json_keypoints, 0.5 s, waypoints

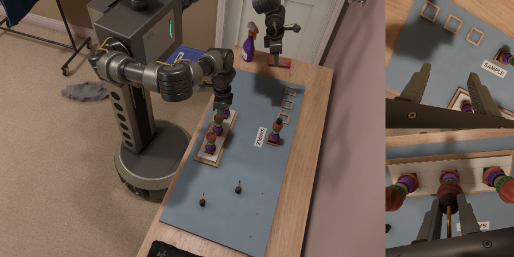R 479 -90 182, 0 -1 -100, -32 95 0, 23. L 581 204 298, 19 9 -98, 42 -91 0, 55. Camera 825 -878 1236, -31 51 -81, 86 52 0
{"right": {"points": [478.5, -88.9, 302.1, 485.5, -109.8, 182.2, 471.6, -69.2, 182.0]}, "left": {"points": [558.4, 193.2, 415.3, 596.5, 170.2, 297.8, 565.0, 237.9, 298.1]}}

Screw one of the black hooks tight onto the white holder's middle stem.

{"right": {"points": [478.4, -89.7, 302.1, 513.1, -97.0, 182.1, 443.7, -82.8, 182.1]}, "left": {"points": [557.4, 192.0, 415.1, 596.1, 168.9, 297.8, 564.8, 236.7, 297.8]}}
